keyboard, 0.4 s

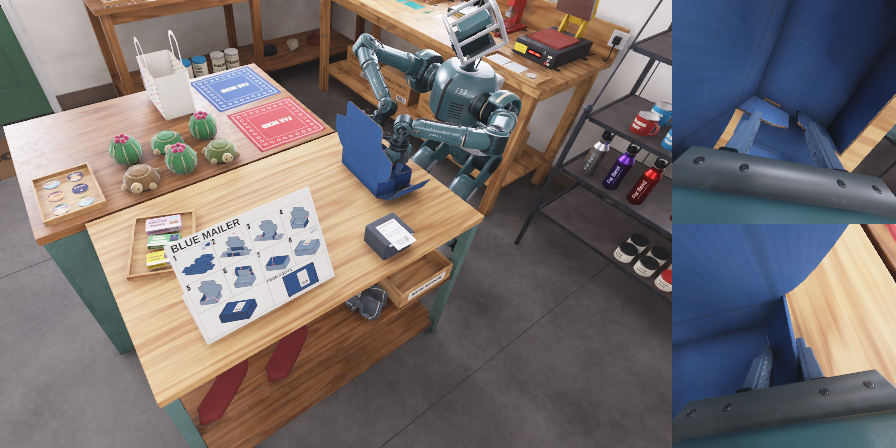R 127 1004 1387, -52 79 -31, -52 -1 85, 34. L 246 974 1201, -5 100 -3, 71 6 70, 62. Base. Camera 1054, 3 72 69, 100 -4 0

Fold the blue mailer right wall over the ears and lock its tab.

R> a7 f11 w12 x15
